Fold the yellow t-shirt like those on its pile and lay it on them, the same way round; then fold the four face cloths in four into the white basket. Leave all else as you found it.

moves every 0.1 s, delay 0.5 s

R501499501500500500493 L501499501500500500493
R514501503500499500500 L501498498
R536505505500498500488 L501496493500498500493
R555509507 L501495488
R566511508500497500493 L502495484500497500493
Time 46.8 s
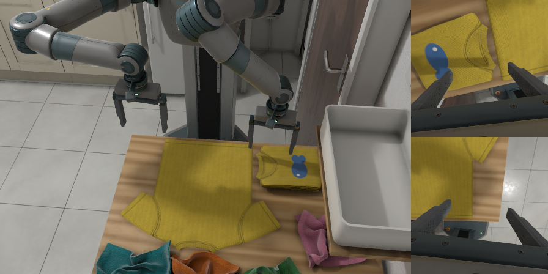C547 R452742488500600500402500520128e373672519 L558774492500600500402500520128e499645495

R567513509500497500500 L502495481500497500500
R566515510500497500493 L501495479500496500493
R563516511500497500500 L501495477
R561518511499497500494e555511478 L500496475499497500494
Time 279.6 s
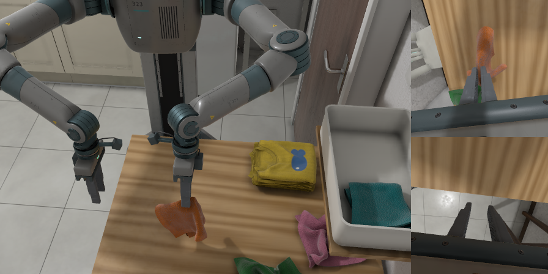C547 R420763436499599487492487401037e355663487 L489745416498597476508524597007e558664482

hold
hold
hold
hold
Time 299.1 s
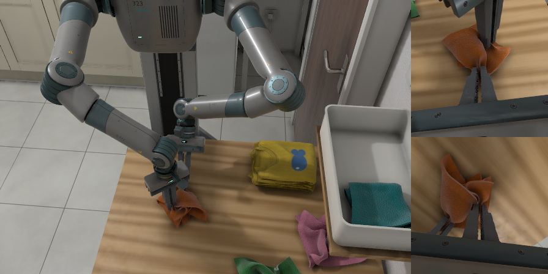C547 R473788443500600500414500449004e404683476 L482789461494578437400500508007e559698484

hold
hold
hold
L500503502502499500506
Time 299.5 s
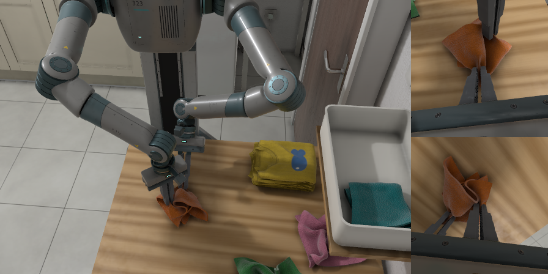C547 R472781443500600500414500449004e401679476 L482788461494578437400500508007e559698484

R499500501 L500502502502499500519
R499502501 L500501502
R499503501 L500496502501500499500
R499505501 L502488507503501499500
R498507500 L504479512505501499504
R497509499 L506470515506500499500e510472499
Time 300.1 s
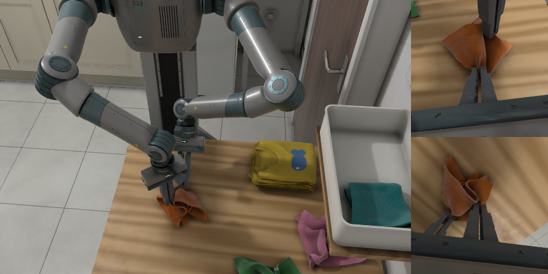C547 R472781443500600500414500449004e401678476 L482788461494578437400499508010e559698484

R495509499500501500500 L508466516507500499500e512467500
R490509498501504498500 L509466510508500499500e514465502
R485508497502508495500e483508501 L511470504509500499500e517464504
R478508496503511493500 L516475498509500499500
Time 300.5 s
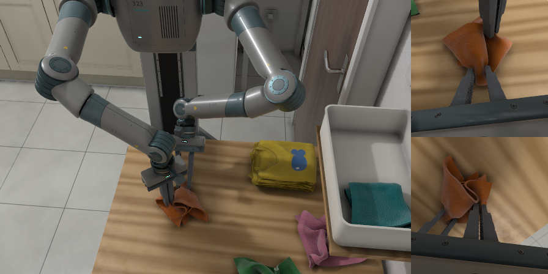C547 R472782443500600500414500449004e401679476 L483788462495579439400500508026e559698484

R474506496503513492500 L519477495509500499504
R469505497503514492500 L522479493510500499500
R468504498503514492500 L524481492510500499500
R468503500503514492500 L526482491510503498500
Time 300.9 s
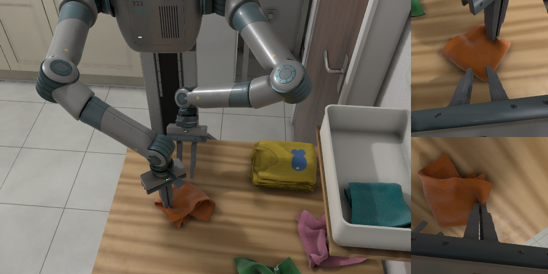C547 R470785442500600500413501450004e401681476 L485778466495583445400500508030e563688484

R468502501502514492500 L528483490510506497500e523470517
R467502502502515493500e459503510 L529484489509508496500
R467501503501515493500 L530485488510509496503
R467501504502515493500 L530487488510509495500
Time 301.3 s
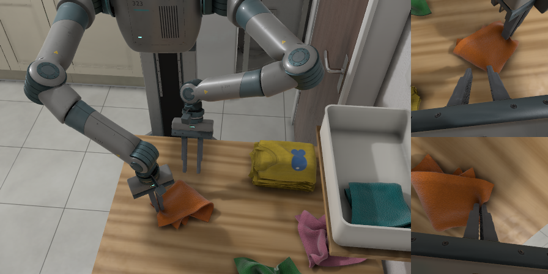C547 R463788440508600503408509462004e390683477 L491771465496589454400500508034e571678487

R467500506501514493500 L528488488510510496500
R468500507501513493500 L524489489508510496500
R468499507501511494500 L521491490507510497500
R469499507501509494500 L518492491506510497500
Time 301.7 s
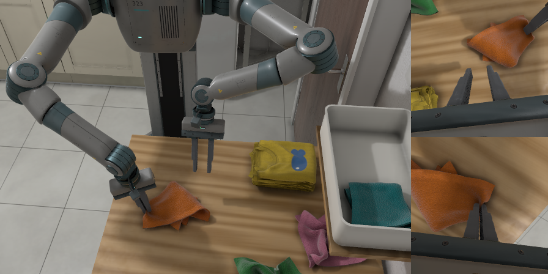C547 R453789440518598504404518478004e376685479 L500765462496593464401501513034e579668493

R470499507500509494500e467502516 L516493491506510497500
R471499508500508495500 L514494492506510497500
R473499507500508495500 L511495493505510497500e497495499
R480499505500506496500 L507496495504507498500
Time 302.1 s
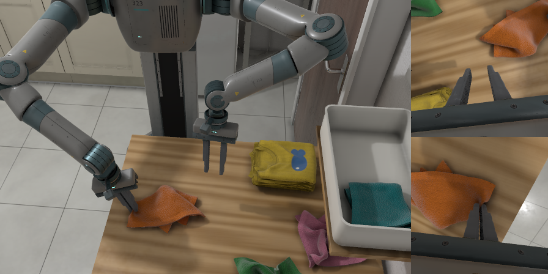C547 R442789441525597502404525493004e362686483 L510762458497597475403504524037e585661498

hold
hold
hold
R500499501
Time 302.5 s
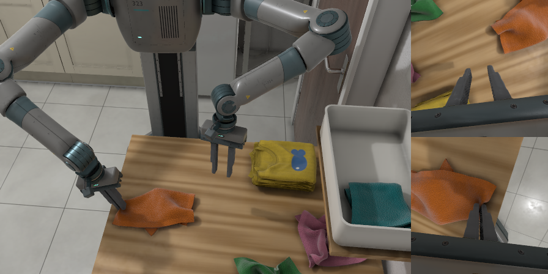C547 R432789443532595499405532503004e350686489 L515760454498598482407504535037e587659500

hold
R500499501500500500510 L498500500500502500500
R500499501500500500507 L494502497500506499500
R500499501500500500508 L491504494501509499500
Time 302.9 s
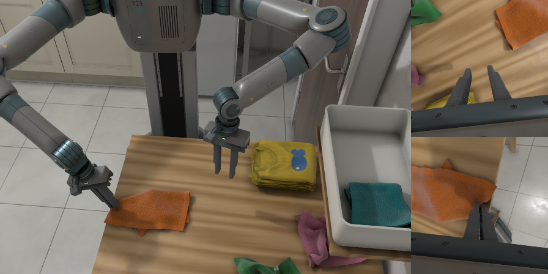C547 R427789444535594498407535508004e344686492 L517759453499599486409505541037e587658500

R500498501 L488505491501511498500
R498496501500499501506 L486506490501513498500
R496493501499498503500 L485506489501515498500
R494490501499497505503 L484507488501517498500
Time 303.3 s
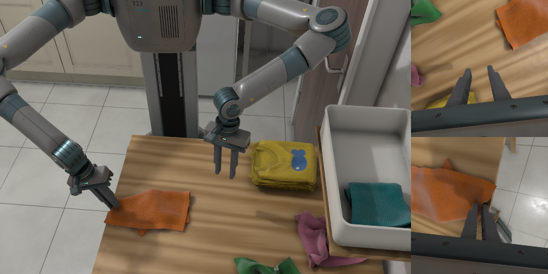C547 R427789444535594498407535508014e344686492 L517759453499599486409505542037e587658500

R493487501499496506500 L483508487501518498500
R494486501499493506500 L483509487501518498500
R496486499498488506500 L482509487501517498500
R498487498497484506500 L481509487501516498500e475506485
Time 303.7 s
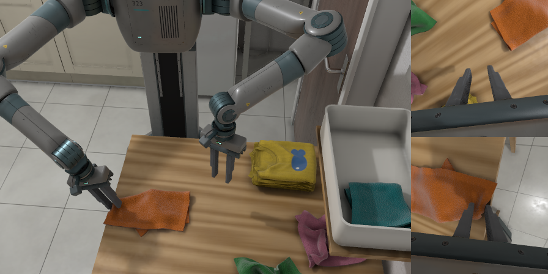C547 R427789444534594498406534508025e344686492 L514761450499599487415506552037e583659496

R499488497496482506500 L481510486501516499500
R500489496496481505503 L480510485501515499500
R499489495496481505500 L480511486501515499500
R500490495496481505500 L480510487501515499500
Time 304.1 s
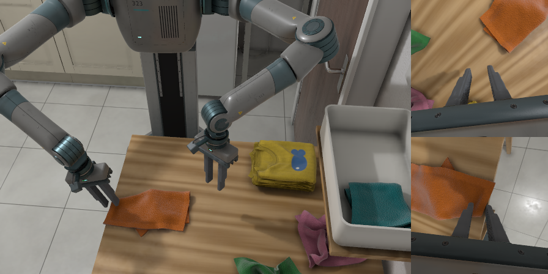C547 R425786444529596498404529503028e345682492 L509763446499599489426506567037e577661492

R500491495496481505500e513492493 L481510487501515499500
R500493494496481505503e513494493 L482509488501515499500
R500495494496480506500 L483509489501516499500
R500496494497480505500 L485509490501515499500
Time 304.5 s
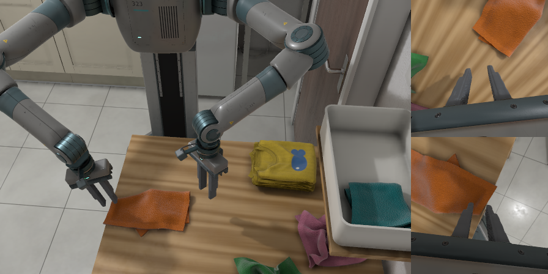C547 R424782443523597499404523484031e347679490 L502767441499600491440506580037e569664487

R501497495497480504500 L486507491501513499500
R500498495498480503500 L487507491501511499500
R500499495498479503500 L487506492501510499500
R500499495499479503500 L488506492501510500500
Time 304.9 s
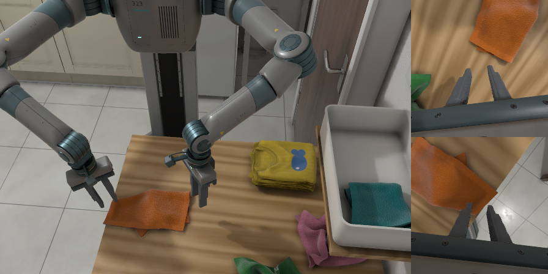C547 R424779441518598499409517463034e350677488 L496770436499600493454505589037e562667483

R501499494499479503500 L488506493501509500500
R501500495499479503500e514501494 L490506493501509500500
R501500494498479503500 L490506493500509500500
R501500494498479503500 L490505493500510500500
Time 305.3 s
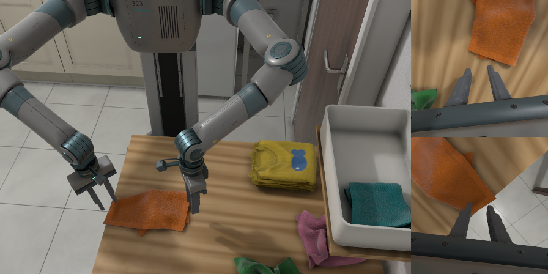C547 R424778438514599500419511443034e354676487 L492773432499600495469504595037e556671481

R501499494498479503500 L490505493500510500500
R501500494498479504503 L490504494501510499500
R501500494498479504500 L491504495501510499500e482507496
R502500494498479503500 L492504495501509499500
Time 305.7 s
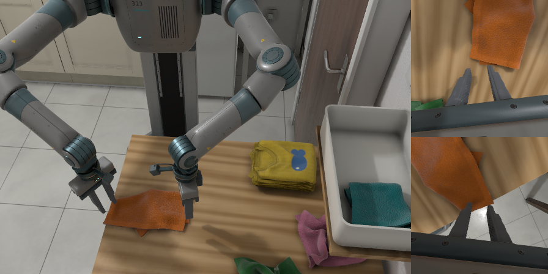C547 R425778436510599502434508425034e357677485 L488776430499600497479503598037e551674479

R501500494499479503500 L493504496501509500500
R501501495499479503500 L494503496501509500500
R502501494499479503500 L495503497501510500500
R502501495499482502500 L496502498500508500500
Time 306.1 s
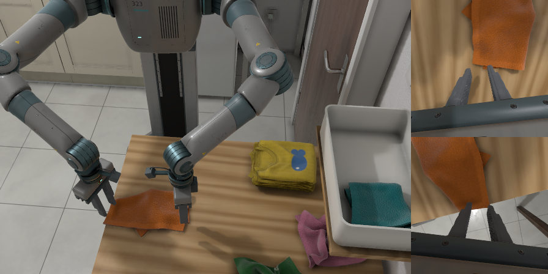C547 R425779434507600502454504411037e360677484 L484778427499600498490502599037e547677478

L497501500500505500500
R500500499499495501500
L500499501
hold
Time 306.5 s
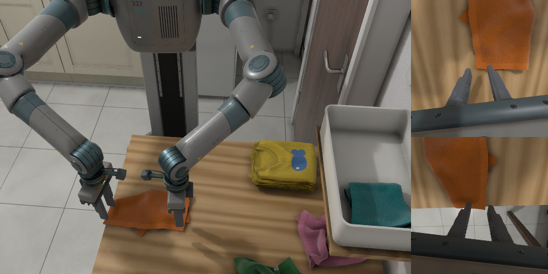C547 R425779432503600501476502403037e364678482 L482779425500600499501501600037e542678477

hold
hold
R499518503501500500500e507511498 L501517502506500499500
R497535504 L500533504510500499500
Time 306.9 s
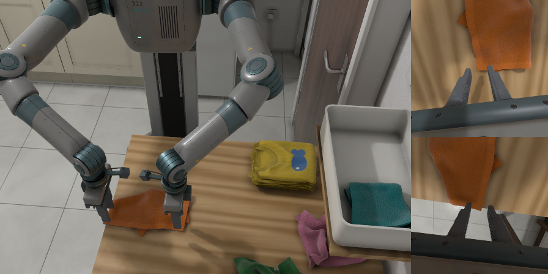C547 R426780430501600501491501400037e366679482 L481780424500600500508500600037e541680476

R497540504 L500538504510500499500
R498532502 L499530503
R499518502 L500517502502500500500
R500510503500500500493 L500509503501500500494
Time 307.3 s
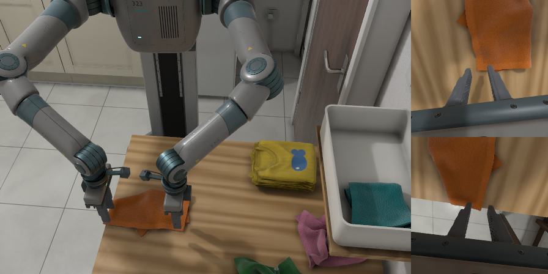C547 R426780430500600500492500400037e366679482 L481780424500600500508500600037e541680476

R500504504 L501504505
R500502506501500500492 L501502506501500500494
R501502507 L501502507
R501502507501500500493 L501501507502500500492
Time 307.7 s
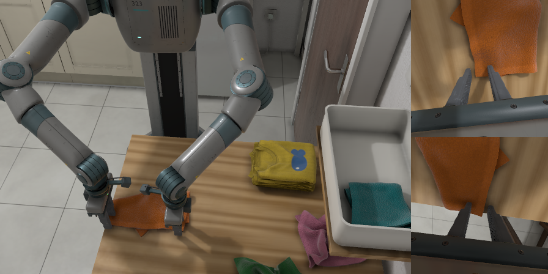C547 R425792431500600502492502400037e368685481 L481791425501599510508490599037e535689476

R501502507501500500500 L501501507
R500502507501500500494 L501502507502500500494
R500502507 L501501507
R500502507501500500496 L501501507502500500497
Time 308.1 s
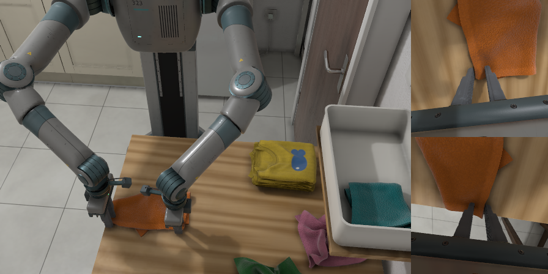C547 R425793432500600502492502400025e368687481 L481792426501599511508489599025e534691476

R500502506502500500500 L501501506
R500502505502500500495 L501501505502500499495
L501501504
R500502504 L501501503502500499500
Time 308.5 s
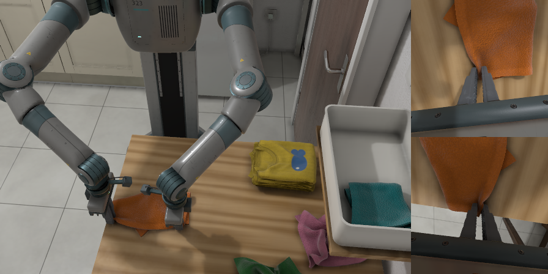C547 R425793433500600503492503400011e367687482 L481792428500599513508487599011e534691476

R500502504501500500500
hold
hold
hold
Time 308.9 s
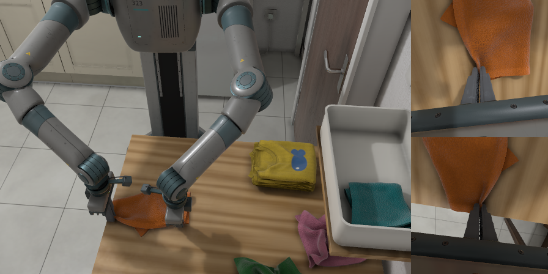C547 R425793434501600504492504400003e367687482 L481792429501599515508485599004e535691476

R500494502 L500495501498500500500e501494500
R499487501499500500500e499491499 L500488501496500501500e506488499
R498477500 L500480500494500501500
R497470498498500500500 L499473499494501501500
R496464498497500500500 L498466498493501501500
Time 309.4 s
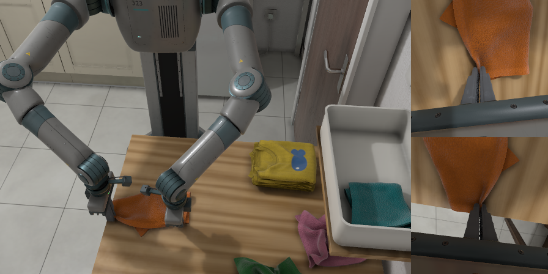C547 R425793435501600505492505400003e367687482 L481792429501599516507484598004e534692476

R495460497496500501500 L498461497492500501500
R494455496496500501500e491472504 L497455496492500501500e510467501
R495450496496500501500e491469505 L497450495492500501500
R494448495495500501500e492468505 L497448495492500501500
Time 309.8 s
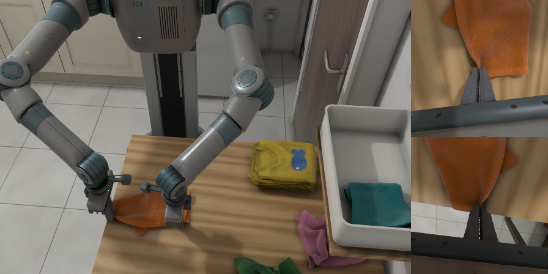C547 R425790434501600504492504400003e366684482 L481790429501599513507487599004e536688476

R494448495495500500500e491471506 L497447495492500501500
R494447493495500501500e492471507 L497447494492500500500
R495446492495500501500e494472507 L498446492493500500500
R495444490495500501500e496471507 L498444491494500500500
